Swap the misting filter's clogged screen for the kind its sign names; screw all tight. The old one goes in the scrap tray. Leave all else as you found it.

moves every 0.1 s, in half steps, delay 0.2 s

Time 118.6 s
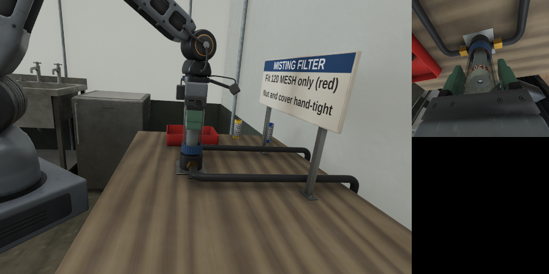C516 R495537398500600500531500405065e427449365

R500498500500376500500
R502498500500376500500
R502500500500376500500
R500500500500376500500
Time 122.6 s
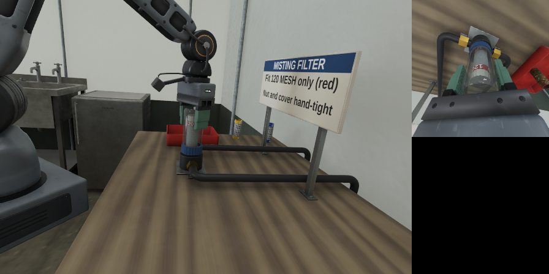C516 R496537398500600499435501576053e428449365

hold
hold
R500500500
hold
R500500500500492500500
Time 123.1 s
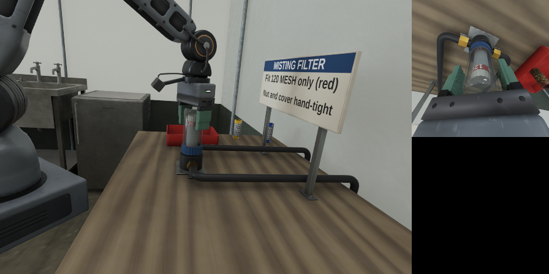C516 R496537398500600500436500576065e428449365

R500500500500450500500
R500500500500406500500
R500500500500382500500
R500500500500376500500
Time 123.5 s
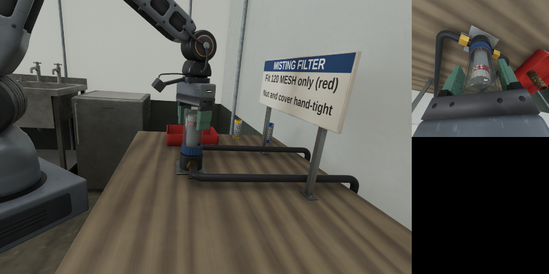C516 R496537398500600500419500559065e428449365

R500500500500376500500
R500500500500376500500
R500500500500376500500
R500500500500376500500
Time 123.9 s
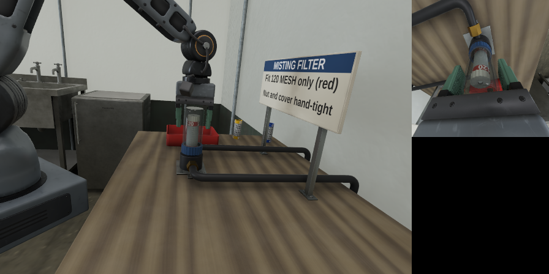C516 R496537398500600500401500486065e428449365

R500500500500376500500
R500500500502378500500
R500500500502378500500
R500500500500376500500
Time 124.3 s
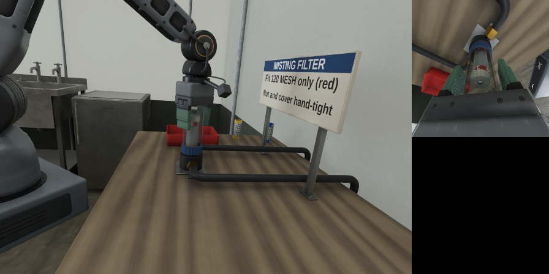C516 R496537398500600500460500409065e428449365

R500500500500376498500
R500500500500376498500
R500498500500376500500
R500498500500376500500
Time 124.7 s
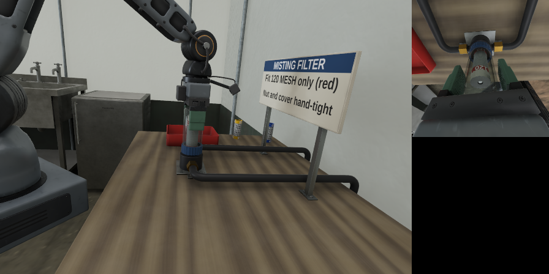C516 R496537398500600500546500411065e428449365

R500500500500378500500
R500500500500378500500
R500500500500376500500
R500500500500384498477
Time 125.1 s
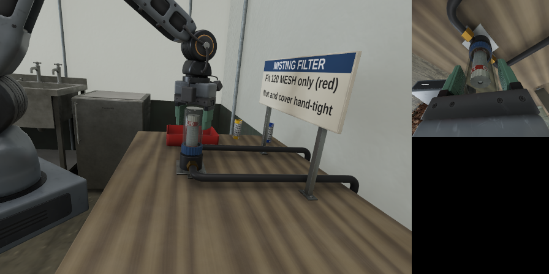C516 R495537398500600500598500480065e428449365

R500500500500426498500
R500500500500472500500
hold
R500500500500500500500
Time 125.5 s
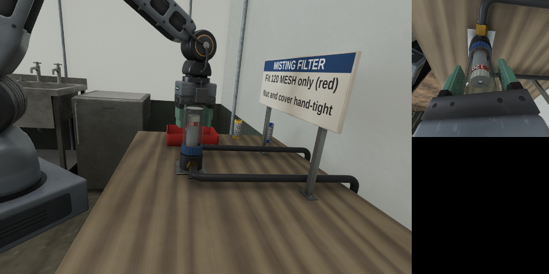C516 R496537398500600500590500544057e428449365

hold
hold
hold
R500500500500550500500
R500502500500600500500
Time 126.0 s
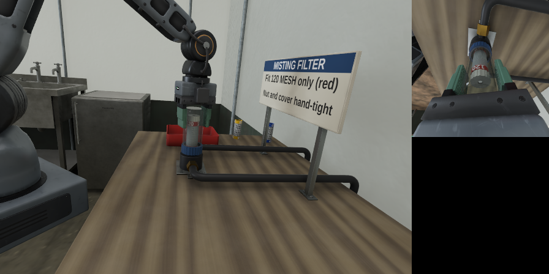C516 R496537398500600500589500545054e428449365

R500502500500622500500
R500502500500622502500
R500502500500624502500
R500502500500624502500
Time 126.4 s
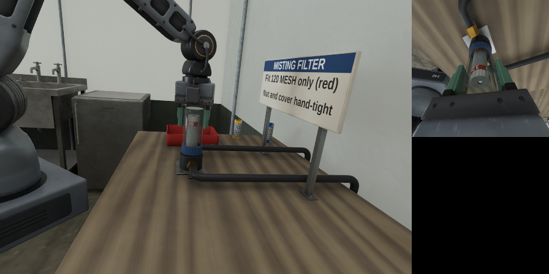C516 R496537398500600500595500468054e428449365

R500502500500624502500
R500502500500624502500
R500502500500624502500
R500502500500624502500
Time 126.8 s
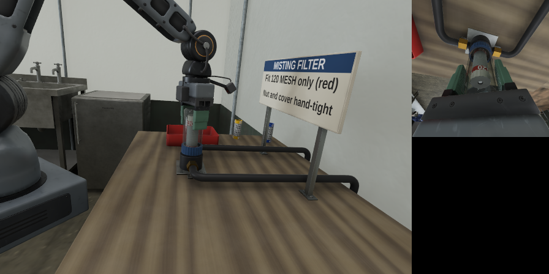C516 R496537398500600500535500406054e428449365

R500502500500624502500
R500502500502624502500
R500502500502622502500
R500502500502622502500
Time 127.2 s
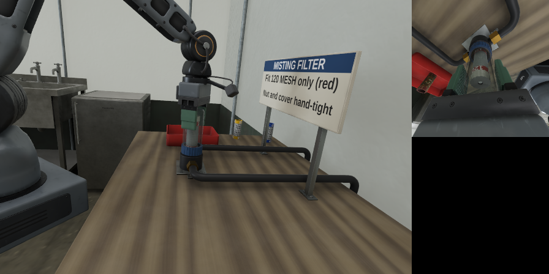C516 R496537398500600500448500414054e428449365

R500502500502624500500
R500502500502624500500
R500502500502624500500
R500502500502624500500
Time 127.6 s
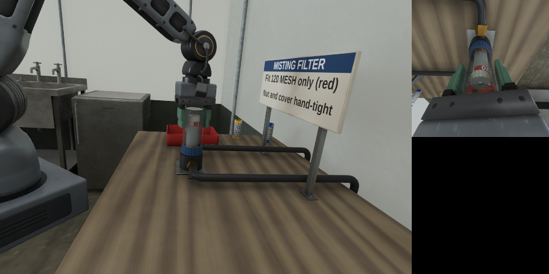C516 R496538398500600500401500486054e428449365

R500502500502624500500
R500502500500616500500
R500502500500574500500
R500502500502528500500
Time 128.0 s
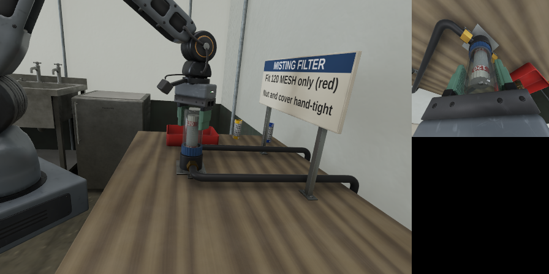C516 R495538398500600500420500560054e428449365

hold
hold
R500502500502500500511
hold
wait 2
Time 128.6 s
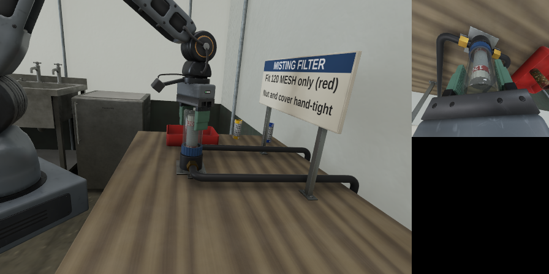C516 R495538398500600500436500577054e428449365

R502500500
hold
R500498500500492500500
R500500500500454500500
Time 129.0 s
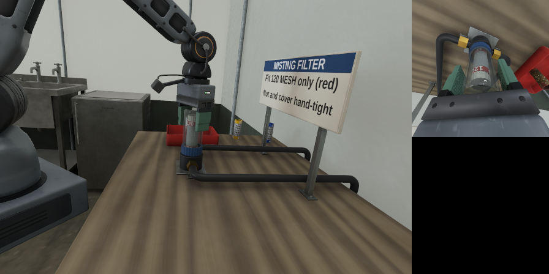C516 R496538398500600500435500576065e428449365

R500500500500412500500
R500500500500392500500
R500500500500388500500
R500500502500386498500
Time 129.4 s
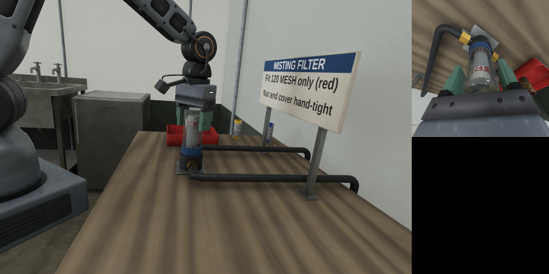C516 R496538398500600500410500543065e428449365

R500500500500386498500
R500500500500388500500
R500500500500388500500
R500500500500386500500
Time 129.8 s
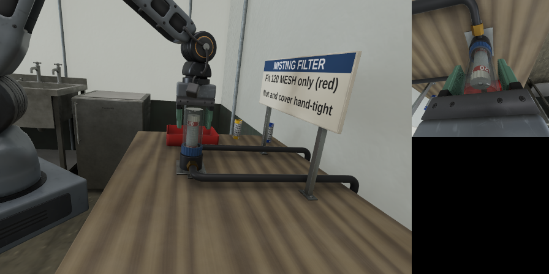C516 R496538398501600500407500464065e428449365

R500500500500386500500
R500498500500388500500
R500500500500388500500
R500500500500388500500
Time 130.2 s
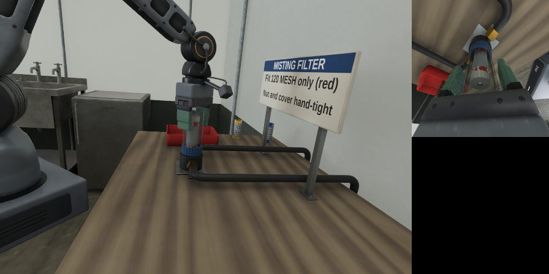C516 R496538398500600500463500407065e428449365

R500500500500388500500
R500500500500388500500
R500500500500386500500
R500500500500386500500
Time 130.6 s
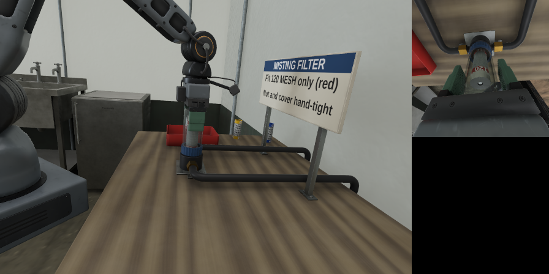C516 R496538398500600500542500409065e428449365

R500500500500388500500
R500500500500388500500
R500500500500386500500
R500500500500386500500
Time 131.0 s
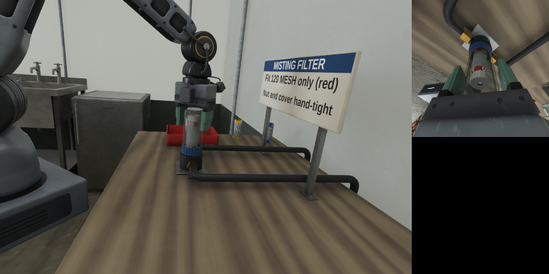C516 R496538398500600500595500468065e428449365

R500500500502394500477
R500500500502434500500
R500500500500474500500
hold
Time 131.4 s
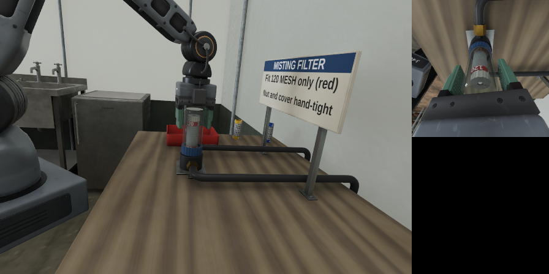C516 R496538398500600500590500543065e428449365

hold
hold
hold
hold
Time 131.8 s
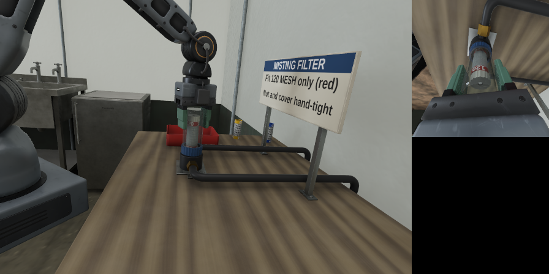C516 R496538398500600500588500548053e428449365

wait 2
R500500500500550500500
R500500500500598500500
R500500500500618500500
R500500500500620500500
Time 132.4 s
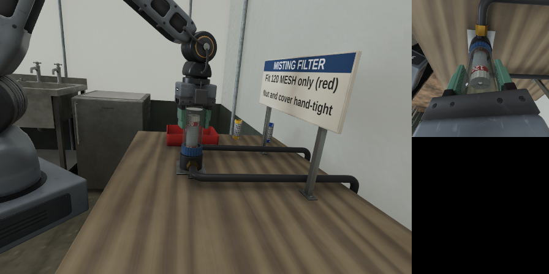C516 R496538398500600500597500526053e428449365

R500500500500622500500
R500500500500622500500
R500500500500622502500
R500500500500620502500
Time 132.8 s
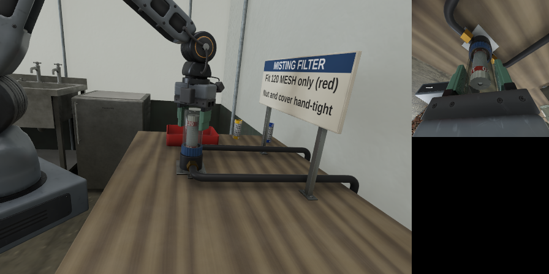C516 R496538398501600500575500434053e428449365

R500500500500620502500
R500500500500622502500
R500500500500622502500
R500500500500622502500
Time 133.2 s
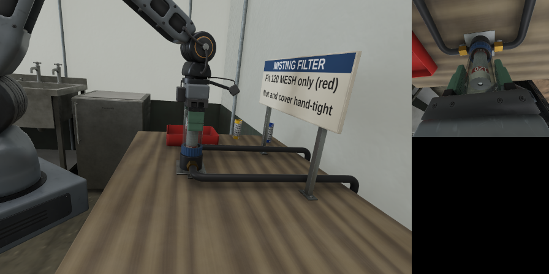C516 R496538398501600500498500400053e428449365

R500500500500620502500
R500500500502620502500
R500500500502622502500
R500500500502620502500
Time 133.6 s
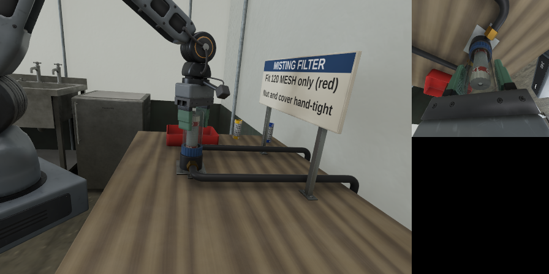C516 R496538398501600499422500437053e428449365

R500500500502604502500
R500500500502586502500
R500500500502570502500
R500500500502560502500
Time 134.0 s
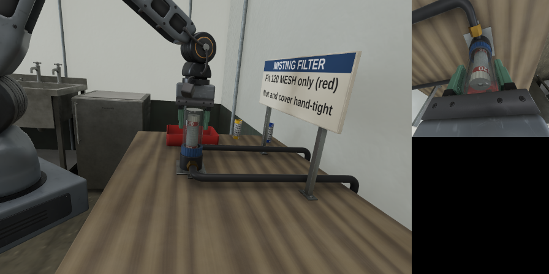C516 R496538398501600499400501501053e428449365

R500500500502548500500
R500500500502540500500
R500500500502534500500
R500500500502528500500
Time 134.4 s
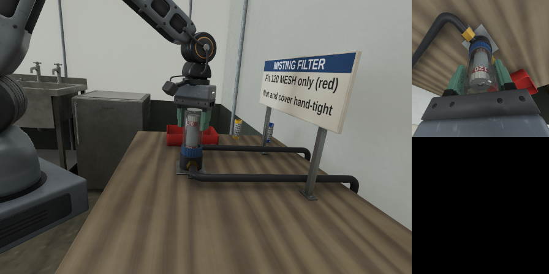C516 R496538398500600499409501542053e428449365

R500500500502518500500
hold
hold
R500500500502512500519
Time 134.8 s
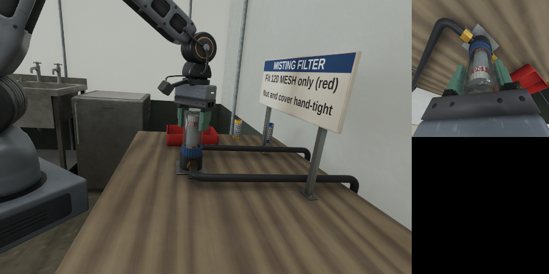C516 R496538398500600500413500549053e428449365

hold
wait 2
R500500498500510500500
hold
R500500500
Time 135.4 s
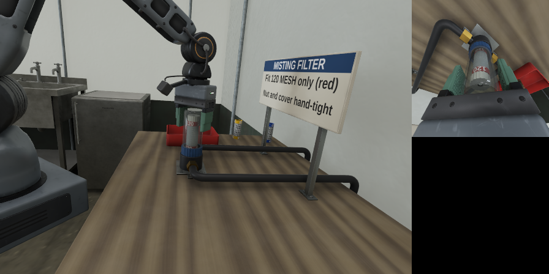C516 R496538398500600500415500553072e428449365

hold
hold
R500480500500500500522
R500456500500496500500
R500426500500476500500
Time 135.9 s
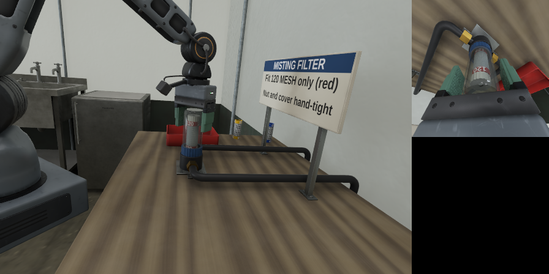C516 R496538398500600500416500554072e428449365

R496408498500456500500
R479402490500444500500
R460412480500442500500
R445432474500446500500
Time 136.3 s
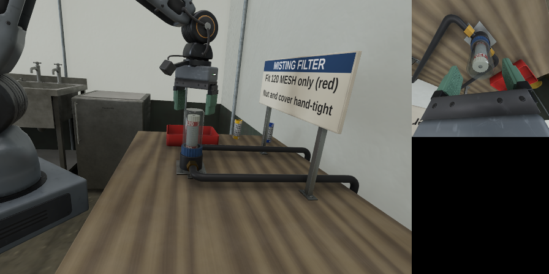C516 R495525398501600500408500540085e423447363

R438456470500454502500
R447476474500472502500
R462488480
R481496490
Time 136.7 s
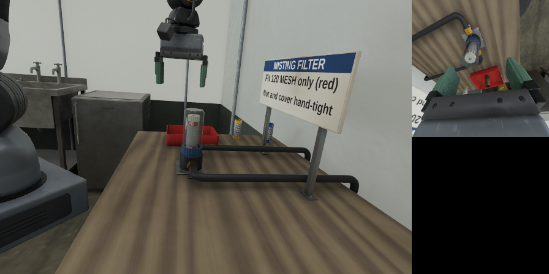C516 R485510393500600500400500502094e410444356

R494498497498500500500
hold
R502500502500500500500
hold
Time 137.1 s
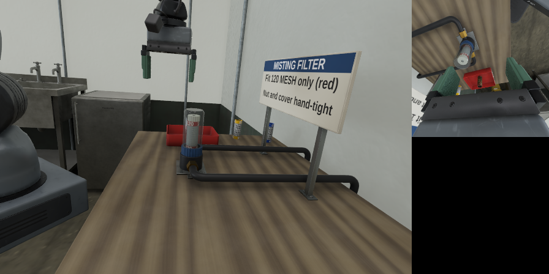C516 R480508391500600500400500497094e405444354

hold
hold
hold
hold
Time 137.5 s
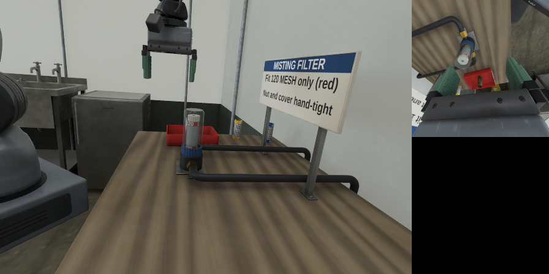C516 R480508391500600500400500497094e405444354

hold
hold
hold
hold
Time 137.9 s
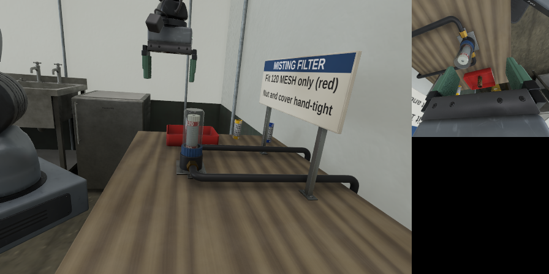C516 R480508391500600500400500497094e405444354

hold
hold
hold
hold
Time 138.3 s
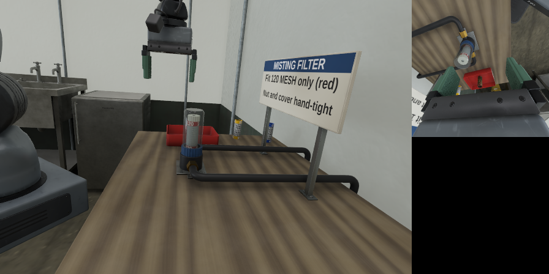C516 R480508391500600500400500497094e405444354

done
